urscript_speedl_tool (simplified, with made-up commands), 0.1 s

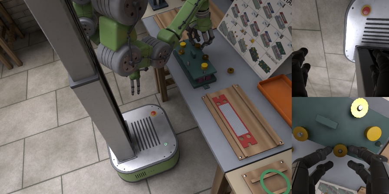R 146 715 842, 0 100 -1, -67 1 75, 31, tips 18 -23 147, 18 24 147, -18 23 147, -18 -24 147. L -251 1076 953, -27 96 5, 28 12 -95, 126, tips 18 74 147, 18 -74 147, -18 -74 147, -18 74 147. Base. Camera 1601, -12 78 61, 99 15 0

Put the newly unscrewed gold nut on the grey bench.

right: speedl(in_tool([-0.005, 0.003, 0.004, 0.00, 0.00, 0.00]), a=5)
right: rq_move(206)
right: set_thumb([0.000, 0.061, 0.000])
right: set_index([0.000, -0.050, 0.000])
right: set_middle([0.000, -0.061, 0.001])
right: set_ring([0.000, 0.053, 0.000])
left: speedl(in_tool([0.000, 0.000, 0.000, 0.00, 0.00, 0.00]), a=5)
left: rq_move(0)
left: set_thumb([0.000, 0.000, 0.000])
left: set_index([0.000, 0.000, 0.000])
left: set_middle([0.000, 0.000, 0.000])
left: set_ring([0.000, 0.000, 0.000])
set_base([0.000, 0.000, 0.00])
